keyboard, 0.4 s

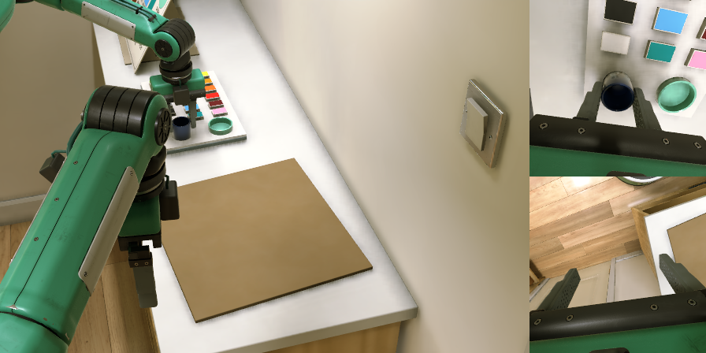R -150 646 651, 0 100 0, -13 0 99, 110. L -194 925 1366, 0 100 1, 95 0 30, 41. Camera 974, -1 62 79, 100 1 0

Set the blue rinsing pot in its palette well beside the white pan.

L> f3 x8
